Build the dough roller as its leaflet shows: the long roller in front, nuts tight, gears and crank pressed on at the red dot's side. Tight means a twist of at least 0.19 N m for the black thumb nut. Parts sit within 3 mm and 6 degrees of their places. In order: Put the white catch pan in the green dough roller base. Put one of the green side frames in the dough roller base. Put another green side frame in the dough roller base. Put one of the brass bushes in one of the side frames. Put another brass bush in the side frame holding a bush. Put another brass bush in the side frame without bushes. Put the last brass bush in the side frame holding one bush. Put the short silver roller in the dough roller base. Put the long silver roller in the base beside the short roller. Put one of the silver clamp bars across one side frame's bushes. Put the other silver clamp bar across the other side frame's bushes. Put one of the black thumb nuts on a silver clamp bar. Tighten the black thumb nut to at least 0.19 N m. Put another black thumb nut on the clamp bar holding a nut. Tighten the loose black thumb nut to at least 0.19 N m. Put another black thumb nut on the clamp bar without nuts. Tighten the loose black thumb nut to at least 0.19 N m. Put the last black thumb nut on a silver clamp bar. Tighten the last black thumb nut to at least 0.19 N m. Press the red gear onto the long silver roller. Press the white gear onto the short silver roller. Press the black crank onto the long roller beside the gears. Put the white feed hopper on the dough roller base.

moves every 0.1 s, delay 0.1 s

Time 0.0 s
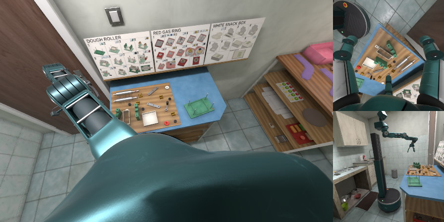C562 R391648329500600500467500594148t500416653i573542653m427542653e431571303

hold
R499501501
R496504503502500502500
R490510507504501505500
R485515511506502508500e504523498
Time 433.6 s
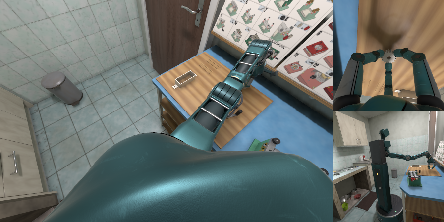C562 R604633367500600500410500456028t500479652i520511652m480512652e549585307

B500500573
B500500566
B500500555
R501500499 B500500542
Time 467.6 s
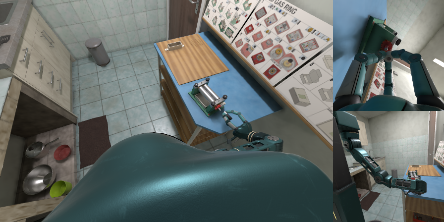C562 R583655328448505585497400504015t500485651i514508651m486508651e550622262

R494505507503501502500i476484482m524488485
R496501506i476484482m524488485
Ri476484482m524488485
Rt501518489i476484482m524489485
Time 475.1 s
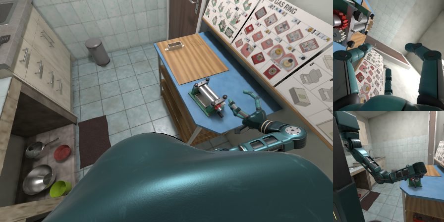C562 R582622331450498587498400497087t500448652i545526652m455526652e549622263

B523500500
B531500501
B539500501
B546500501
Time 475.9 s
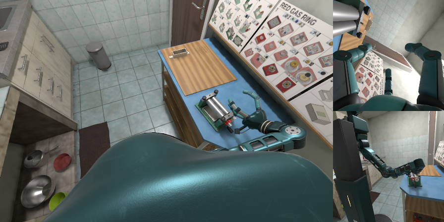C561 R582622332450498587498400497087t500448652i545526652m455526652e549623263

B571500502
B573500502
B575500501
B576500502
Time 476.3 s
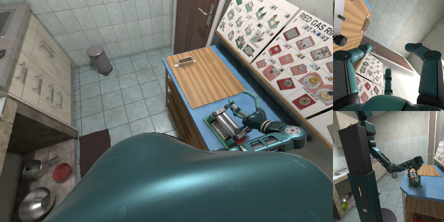C562 R582622331450498587498400497087t500448652i545526652m455526652e549623263

B575500502
B574500502
B572500501
B569500501
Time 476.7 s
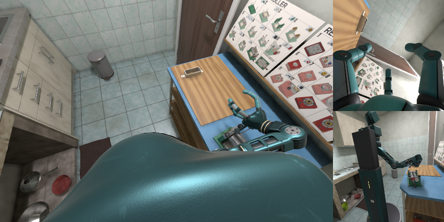C562 R582622331450498587498400497087t500448652i545526652m455526652e549622262

B564500501
B559500501
B554500501
B548500501
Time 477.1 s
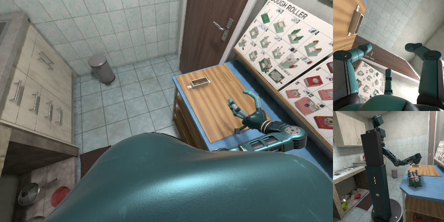C562 R582622331450498587498400497087t500448652i545526652m455526652e550622262

B541500501
B533500501
B526500501
B518500500
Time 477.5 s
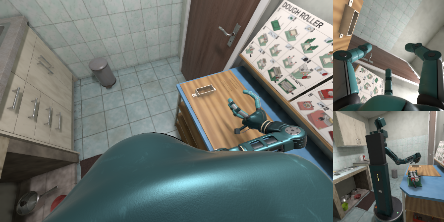C562 R582622331450498587498400497087t500448652i545526652m455526652e550622262

B509500500
hold
hold
hold
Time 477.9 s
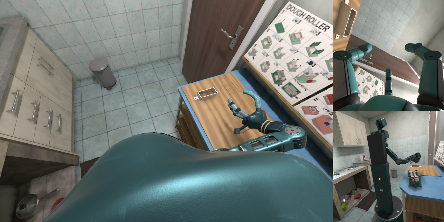C562 R582622331450498587498400497087t500448652i545526652m455526652e550622262

hold
hold
R499502504499498497500
R498504506499495494500
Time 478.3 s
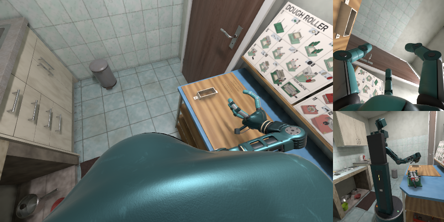C562 R582622331450498587498400497087t500448652i545526652m455526652e549622262

R498506510499491489500
R497507513498489486500
R496508515498489485500
R496508515498489486500
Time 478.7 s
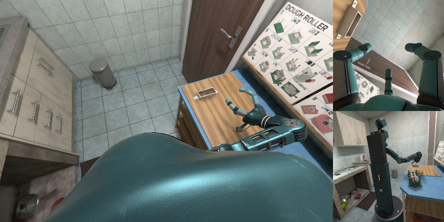C562 R581624335441507581485401498087t500448652i545526652m455526652e552619267

R496508514498489486500
R496508513498489485500
R496508514498489485500
R496508514498490486500
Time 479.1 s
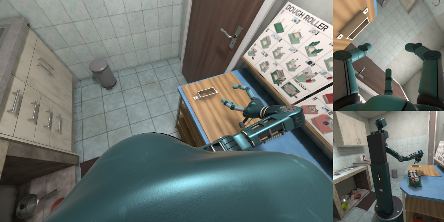C562 R579628340432522570466406496087t500448652i545526652m455526652e554615273

R496508514498490486500
R496508514498489485500
R496507515498489485500
R495508515498489485500
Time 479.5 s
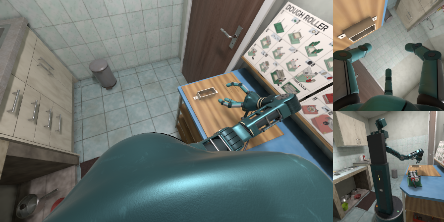C562 R577632346428538558448415492087t500448652i545526652m455526652e554611279

R495508515498489485500
R495508514498489485500
R495508514498489486500
R496508514498489486500
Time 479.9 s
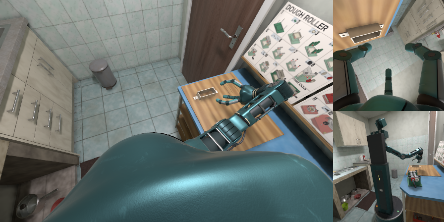C562 R575636351430555545433427484087t500448652i545526652m455526652e552608286

R496508514498489486500
R495508514498489486500
R494508514498490485500
R494508514498490485500
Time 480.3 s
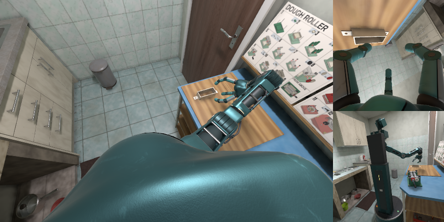C562 R574640357435569532424441475087t500448652i545526652m455526652e549606292

R494508514498489485500
R495508515498488485500
R495508515498488485500
R494509514498489485500
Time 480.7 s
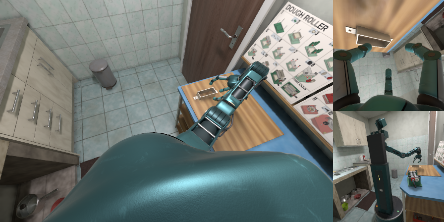C562 R572644362448583520418457463087t500448652i545526652m455526652e544606298

R494509514498489486500
R494509513499489486500
R495508514499489486500
R494509514498489486500
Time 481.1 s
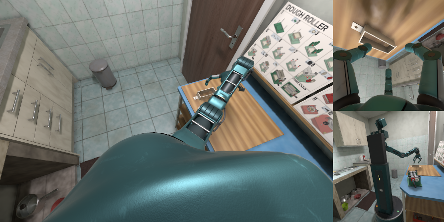C562 R570648368463592511417473451087t500448652i545526652m455526652e538606303

R494508514498489486500
R494509513498489485500
R494510513499489485500
R493510514499489485500
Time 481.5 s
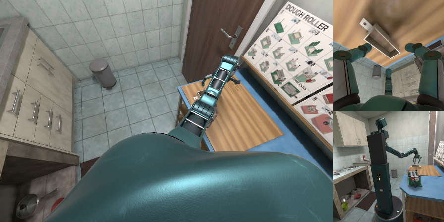C562 R569651373481598503422487438087t500448652i545526652m455526652e532607306

R495507512499491488500
R496505508499493491500
R499503504499496495500
hold
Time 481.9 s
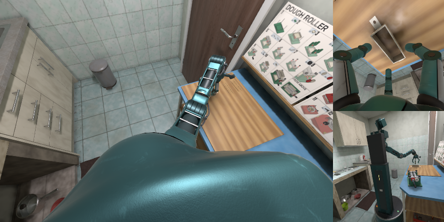C562 R567655378499600500430499429087t500448652i545526652m455526652e526609308

hold
hold
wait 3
R499506500500499500500
R499513500501498500500
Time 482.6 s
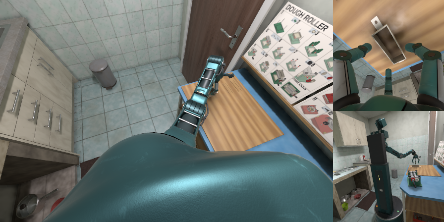C562 R567655378500600500431500428087t500448652i545526652m455526652e526609308

R499522501500497500500
R500526501
R499523501500499500500
R499516500
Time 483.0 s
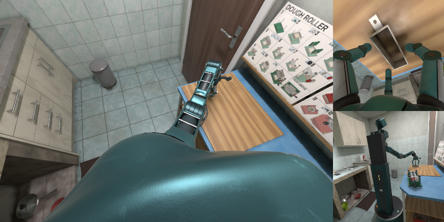C562 R567663379500600499433500426088t500448652i545526652m455526652e525610307

R500507500
hold
R500500500
Rt500503500i497499500m502499500
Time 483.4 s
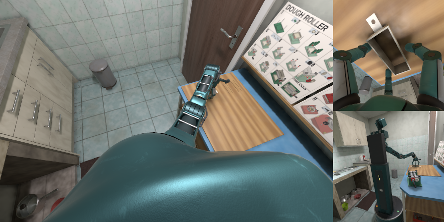C562 R567667379500600500433500425088t500448652i545526652m455526652e525611307

Rt500509500i493496500m507496500
Rt500512500i490494500m510494500
Rt500512500i490494500m510494500
Rt500501500i499499500m501499500
Rt500502499i495497499m504498499
